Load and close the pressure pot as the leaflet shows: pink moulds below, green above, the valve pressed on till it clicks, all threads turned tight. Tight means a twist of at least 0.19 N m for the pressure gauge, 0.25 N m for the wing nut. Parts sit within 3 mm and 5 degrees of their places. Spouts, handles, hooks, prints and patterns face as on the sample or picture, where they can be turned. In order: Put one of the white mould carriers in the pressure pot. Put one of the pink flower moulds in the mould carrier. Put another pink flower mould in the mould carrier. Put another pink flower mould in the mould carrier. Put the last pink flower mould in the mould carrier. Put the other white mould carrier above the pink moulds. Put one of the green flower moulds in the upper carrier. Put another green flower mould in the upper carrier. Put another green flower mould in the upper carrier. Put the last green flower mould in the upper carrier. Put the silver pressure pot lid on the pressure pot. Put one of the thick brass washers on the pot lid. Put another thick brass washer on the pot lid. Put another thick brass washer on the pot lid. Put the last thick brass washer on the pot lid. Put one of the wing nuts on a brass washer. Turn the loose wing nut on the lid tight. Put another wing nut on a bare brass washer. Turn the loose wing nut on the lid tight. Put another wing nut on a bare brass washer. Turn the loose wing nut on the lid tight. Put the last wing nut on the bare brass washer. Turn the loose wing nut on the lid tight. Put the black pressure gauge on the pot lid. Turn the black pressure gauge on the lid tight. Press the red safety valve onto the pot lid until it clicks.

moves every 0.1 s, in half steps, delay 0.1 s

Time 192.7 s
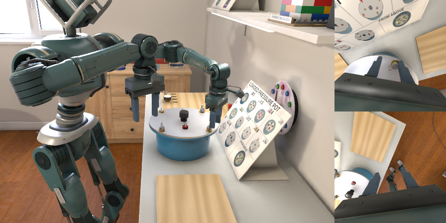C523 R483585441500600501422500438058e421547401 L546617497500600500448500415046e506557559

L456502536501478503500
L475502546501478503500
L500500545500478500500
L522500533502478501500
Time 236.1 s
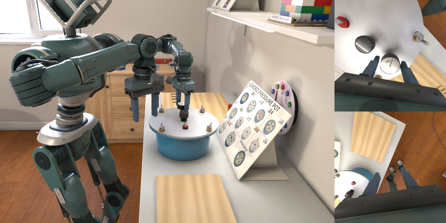C523 R483585441500600501422500438058e421547401 L517614537500600499444501583059e501557610

L500500500500388500500
L500500500500386500500
L500500500500386500500e500496500
L500500500502388501500
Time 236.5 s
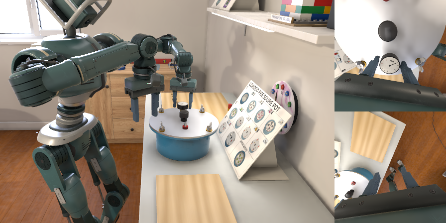C523 R483584441500600501422500438058e421547401 L517614537500600499401500515059e501557610

L500500500502388501500
L500500500500386500500
L500500500501386498500e499492502
L500500500501388498500
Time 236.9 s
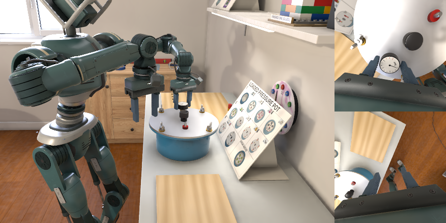C523 R483585441500600501422500438058e421547401 L517614537500600499422500437059e501557610

L500500500500388500500
L500500500500388500500
L500500500500386500500
L500500500500386500500e500496500
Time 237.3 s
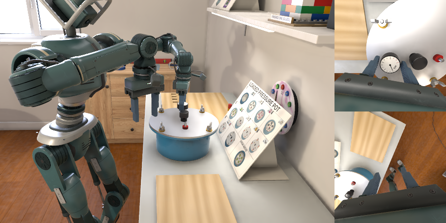C523 R483584441500600501422500438058e421547401 L517614537500600500492500400059e500556610

L500500500500388500500
L500500500500388500500
L500502500502388501500e500494500
L500500500502388501500
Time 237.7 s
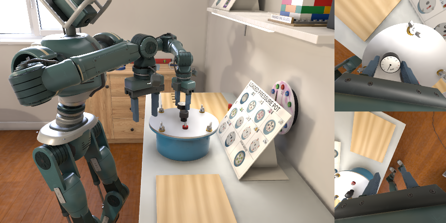C523 R483585441500600501422500438058e421547401 L517614537500600499568499426059e500556610

L500498500500386500500
L498500499500410500500
L500502500500456500500
L500500500
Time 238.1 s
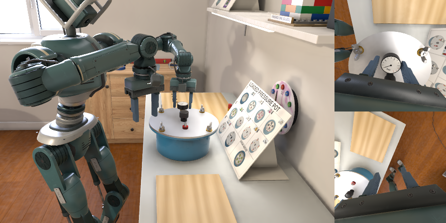C523 R483584441500600501422500438058e421547401 L517614537500600500599500487059e500555610

hold
L500500500500500500485
hold
hold
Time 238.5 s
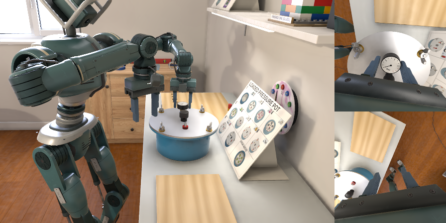C523 R483585441500600501422500438058e421547401 L517614537500600500599500489051e500555610

hold
hold
L497500501500500500493
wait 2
L497500501500546500500
L497500501500592500500
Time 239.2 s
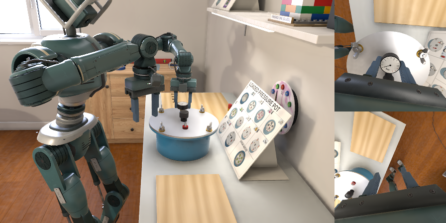C523 R483585441500600501422500438058e421547401 L517614537500600499599499486049e500555610

L497500501500612500500e500500500
L497500501500614500500
L497500501500616500500
L498500499500616500500
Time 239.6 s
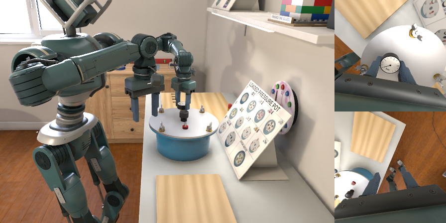C523 R483585441500600501422500438058e421547401 L517614537500600500559499420049e500555610

L498500499500614500500e500500500
L498500499500614500500
L498500499500614500500
L498500499500614500500
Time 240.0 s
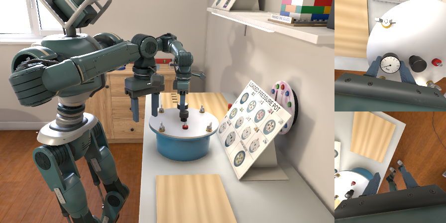C523 R483585441500600501422500438058e421547401 L517615537500600500481500402049e501556610

L498500499500614500500e500498500
L498500499500614500500
L498500499500614500500
L497500498500614500500
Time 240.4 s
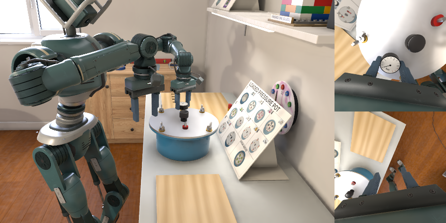C523 R483584441500600501422500438058e421547401 L517615537501600500415500447049e500556610

L497500498500614500500
L497500498500614500500e500500500
L497500498500614500500
L497500498500614500500
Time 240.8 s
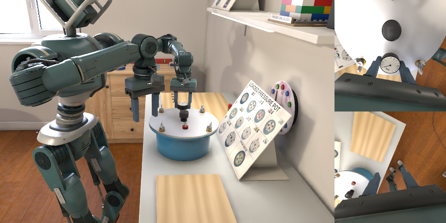C523 R483585441500600501422500438058e421547401 L517615537501600500404501527049e501557610

L497500498500614500500
L497500498500614500500e500496500
L497500498500614500500
L497500498500614500500
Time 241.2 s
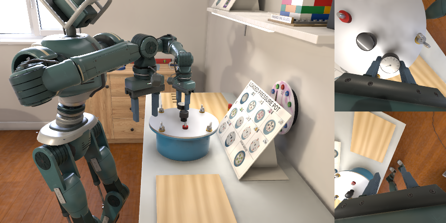C523 R483584441500600501422500438058e421547401 L517615537501600500454501589049e501557610

L497500498500614500500
L496500500500614500500
L496500500500612500500e500500500
L496500500500612500500
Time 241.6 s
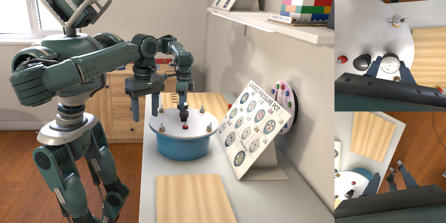C523 R483585441500600501422500438058e421547401 L517615537501600499534500594049e501558610

L496500500500614500500
L496500500500608500500
L496500500500568500500
L496500500500526500500
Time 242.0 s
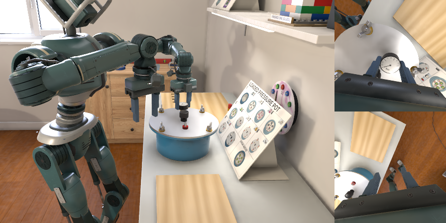C523 R483585441500600501422500438058e421547401 L517615537501600499590500544049e501558610

hold
hold
L496500500500500500510
hold
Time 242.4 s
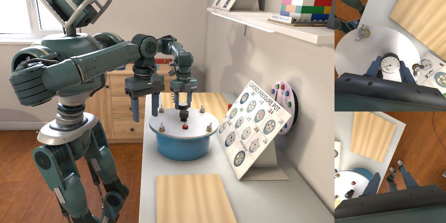C523 R483585441500600501422500438058e421547401 L517615537501600499592500540049e501558610

hold
hold
L502500501500492500500
L502500501500454500500e500492496
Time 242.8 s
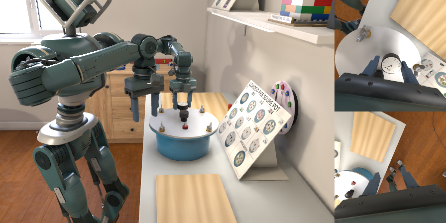C523 R483585441500600501422500438058e421547401 L517615537500600499592500540059e501558610

L500500500500412500500
L500500500500392500500
L500500500500388500500
L500500500500386500500
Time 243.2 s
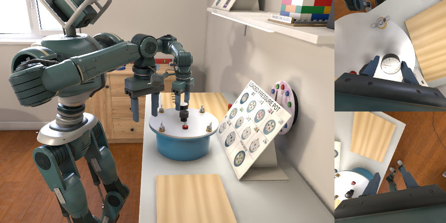C523 R483585441500600501422500438058e421547401 L517615537500600500551500586059e501558610

L500500500500386500500e500496500
L500500500500388500500
L501500498500388500500
L500500500500386500500e499494502
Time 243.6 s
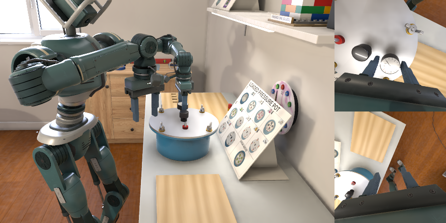C523 R483584441500600501422500438058e421547401 L517615537500600500472500596059e501557610

L500500500500386500500
L500500500500388500500
L500500500500388500500
L500500500500386500500
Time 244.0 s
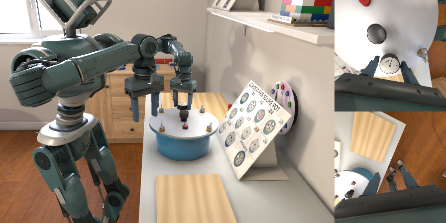C523 R483584441500600501422500438058e421548401 L517615537500600500411500545059e501557610

L500500500500386500500e500496500
L500500500500388500500
L500500500500388500500
L500500500500386500500
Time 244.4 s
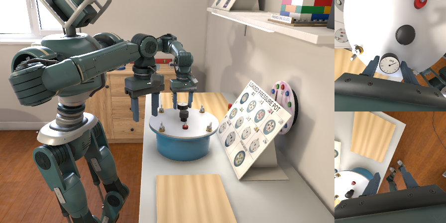C523 R483584441500600501422500438058e421547401 L517615537500600500406500465059e501556610

L500500500501386498500e499490502
L500500500501388498500
L500498500500388500500
L500498500500386500500
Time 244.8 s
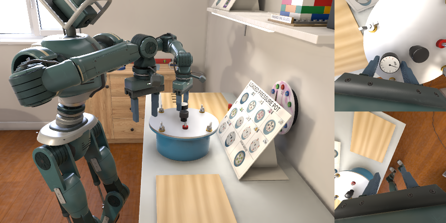C523 R483585441500600501422500438058e421547401 L517615537501600500462500407059e501556610

L500500500500386500500
L500500500500388500500
L500500500500388500500e500496500
L500502500500386500500
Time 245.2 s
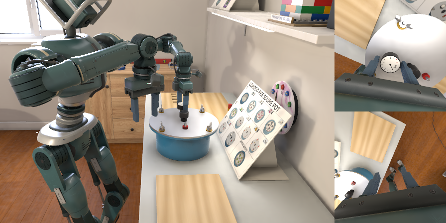C523 R483585441500600501422500438058e421547401 L517615537500600499542499409059e501556610

L500502500500386500500
L500500500500388500500e500494496
L500498500500396500500
L500498500500432500500
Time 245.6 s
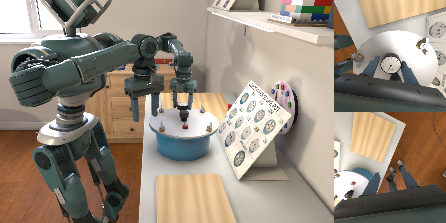C523 R483585441500600501422500438058e421547401 L517615537501600500595499469059e500555610

hold
hold
L500502500500500500485
hold
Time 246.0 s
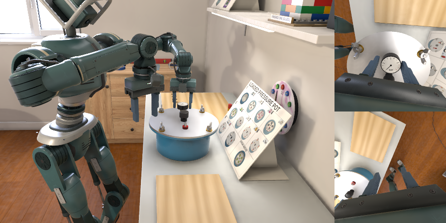C523 R483585441500600501422500438058e421547401 L517615537501600500599499489059e500555610

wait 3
L497500501501500503492
hold
hold
L497500501501546503500
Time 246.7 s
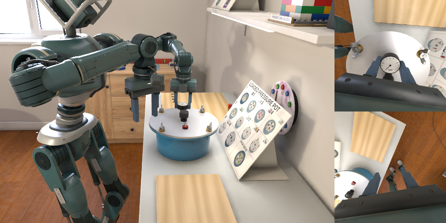C523 R483585441500600501422500438058e421547401 L517615537501600500599499489049e500555610

L497500501501592503500
L497500501501612503500
L497500501502614501500e501500498
L497500501502614501500
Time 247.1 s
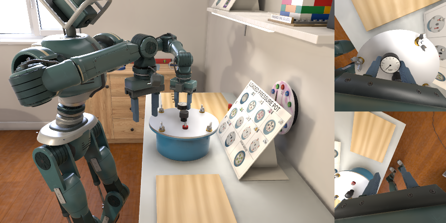C523 R483585441500600501422500438058e421547401 L517615537501600499581499441049e500556610

L497500501502614501500
L498500499502612501500
L498500499502612501500e501498498
L498500499502614501500
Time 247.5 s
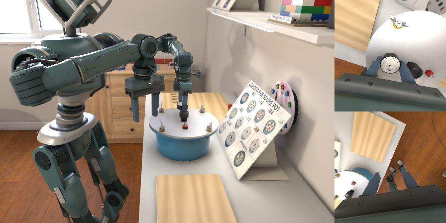C523 R483585441500600501422500438058e421547401 L517615537501600499512499401049e500556610

L498500499502614501500
L498500499502614501500
L498500499500614500500e500500500
L498500499500614500500
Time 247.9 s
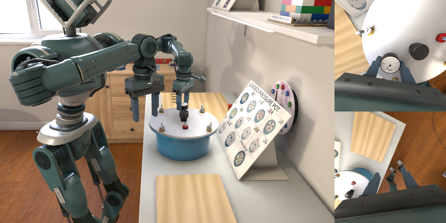C523 R483585441500600501422500438058e421547401 L517615537500600499435500424049e500557610

L497500498500614500500
L497500498500612500500
L497500498500612500500e500494500
L497500498500614500500
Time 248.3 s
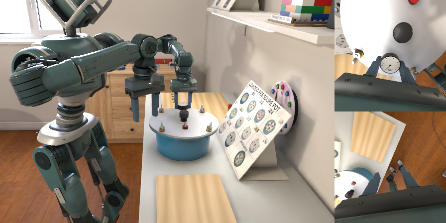C523 R483585441500600501422500438058e421547401 L517615537500600500400500496049e501557610

L497500498500614500500
L497500498500614500500
L497500498500614500500
L497500498500614500500
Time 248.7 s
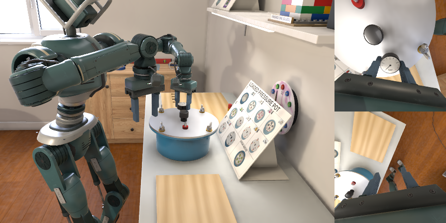C523 R483585441500600501422500438058e421547401 L517615537500600500429500570049e501557610

L497500498500614500500e500496500
L497500498499614502500
L496500500499614502500
L496500500499614502500
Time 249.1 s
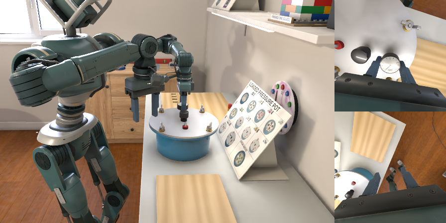C523 R483585441500600501422500438058e421547401 L517615537500600500514500599049e501557610

L496500500499614502500
L496500500499612502500e500500500
L496500500499606502500
L496500500499568502500
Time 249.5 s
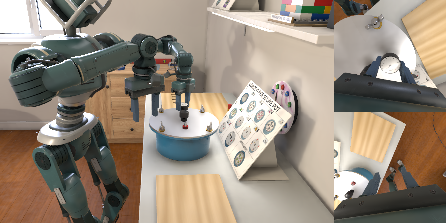C523 R483584441500600501422500438058e421547401 L517615537501600500575500566049e501558610

L496500500499526502500
hold
hold
L496500500499500502510
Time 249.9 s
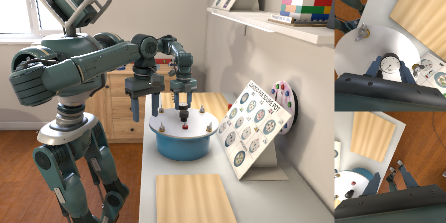C523 R483585441500600501422500438058e421547401 L517615537501600500592499540049e501558610

hold
hold
hold
L503500499500492500500
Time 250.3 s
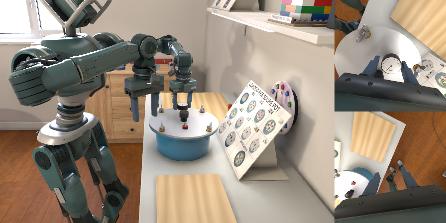C523 R483585441500600501422500438058e421547401 L516615537500600499592500540059e501558610

L502500501500456500500
L500500500500416500500
L500500500502396501500e500492500
L500500500502394501500
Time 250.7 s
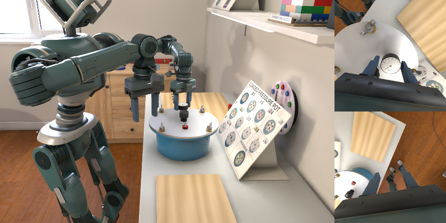C523 R483585441500600501422500438058e421547401 L517615537500600499575500566059e501558611

L501498498500392500500
L498500499500392500500
L499500502500392500500
L500500500500392500500
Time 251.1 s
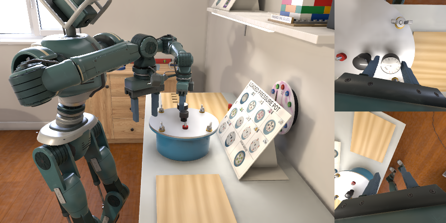C523 R483584441500600501422500438058e421547401 L517615537500600500507500600059e501558610

L500500500500392500500e499492502
L500500500500392500500
L500500500500392500500
L500500500500392500500
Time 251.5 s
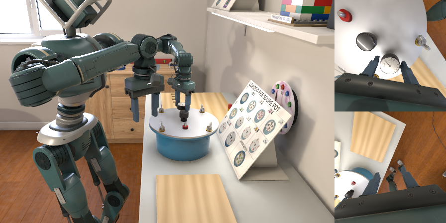C523 R483585441500600501422500438058e421547401 L517615537500600499434501575059e501557610

L500500500502392501500
L500500500502400501500
L500500500500436500500
hold
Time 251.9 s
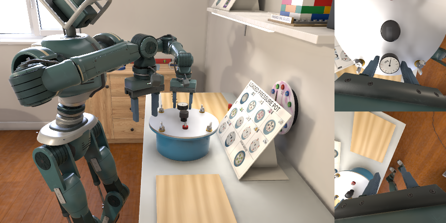C523 R483585441500600501422500438058e421547401 L517615537500600500400500509059e501557610

L500500500
L500500500500500500485
hold
hold
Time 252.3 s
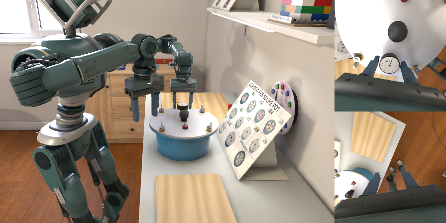C523 R483585441500600501422500438058e421547401 L517615537500600499400500498058e501557610

hold
hold
L497500501500500500492
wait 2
L497500501500544500500e500492496
L497500501500586500500
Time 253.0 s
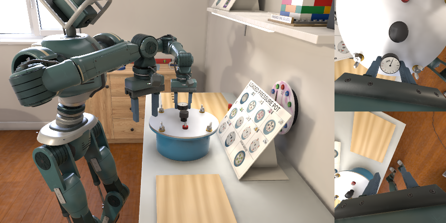C523 R483585441500600501422500438058e421547401 L517615537500600499400500498049e501557610

L497500501500606500500
L497500501500608500500
L497500501500608500500
L498500499500608500500e501498498
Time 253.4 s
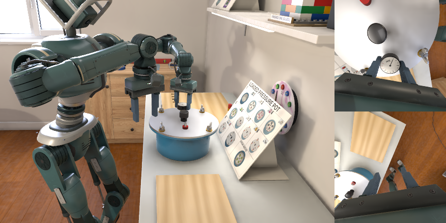C523 R483585441500600501422500438058e421548401 L517615537500600500421500561049e501557610

L498500499500608500500
L498500499500608500500
L498500499500606500500
L498500499500606500500
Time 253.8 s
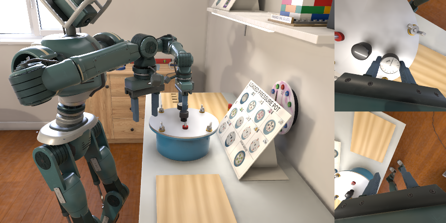C523 R483585441500600501422500438058e421547401 L517615537500600500486500599049e501557610

L498500499500606500500e500500500
L498500499500600500500
L498500499500566500500
hold
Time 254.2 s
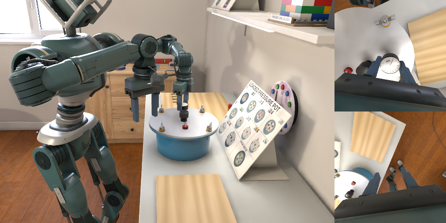C523 R483585441500600501422500438058e421547401 L517615537500600500557500582049e501558610

hold
hold
L499500497500504500513
hold
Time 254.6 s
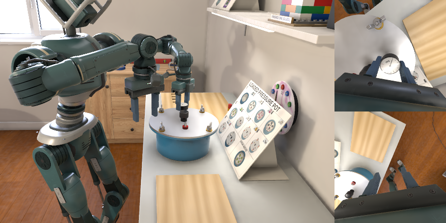C523 R483584441500600501422500438058e421547401 L517615537500600500565500576049e501558610

hold
hold
hold
hold
L500486500
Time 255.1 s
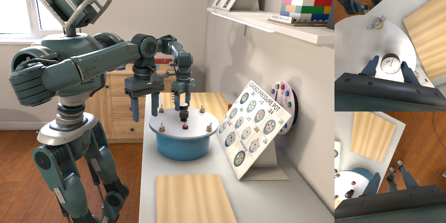C523 R483585441500600501422500438058e421547401 L517615537500600500566500575062e501558610

L499472502
L501458510500496500500
L502456523499490502472
L507468552499476502500
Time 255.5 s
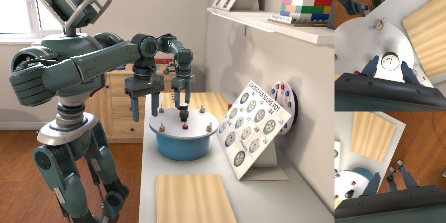C523 R483585441500600501422500438058e421547401 L517610538500600500566500575062e500556611

L509488582500464500500
L510502602500460500500
L511510609500460500500e438504581
L509518611502452501500
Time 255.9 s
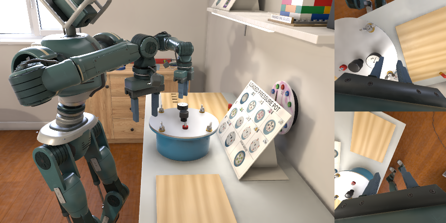C523 R483585441500600501422500438058e421547401 L518606553500600499547501588034e492556624

L511522609502442501500
L512524610502442501500
L511526612502448501500
L509528611500450500500
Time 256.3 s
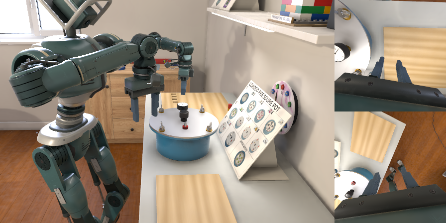C523 R483584441500600501422501438058e421548401 L520611576500600499510501599034e478559638

L512528610501450498500
L512526610503450499500
L512526610502450501500
L509526611500450500500
